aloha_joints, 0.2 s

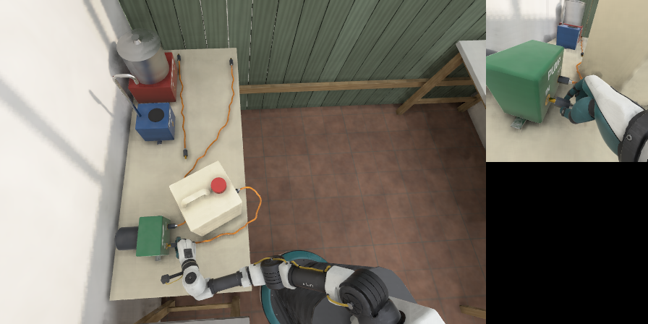R joints 26 22 56 -36 -75 124, 496 -586 870, 37 -37 -85, -46 -87 18, 4, tips 14 37 124, 16 67 125, 6 45 62, -10 43 56, -22 42 51. Torso joints 396. Base. Camera 266 -428 2021, -18 -31 -93, -89 46 2
[0.456, 0.386, 0.975, -0.627, -1.310, 2.173, 0.04, 0.014, 0.037, 0.124, 0.016, 0.067, 0.125, 0.006, 0.045, 0.062, -0.010, 0.043, 0.056, -0.022, 0.042, 0.051, 0.396, 0.000, 0.000, 0.000]

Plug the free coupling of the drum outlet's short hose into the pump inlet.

[0.489, 0.382, 0.928, -0.637, -1.296, 2.179, 0.00, 0.016, 0.048, 0.120, 0.017, 0.056, 0.122, 0.006, 0.045, 0.063, -0.010, 0.044, 0.055, -0.021, 0.041, 0.052, 0.396, 0.000, 0.000, 0.000]
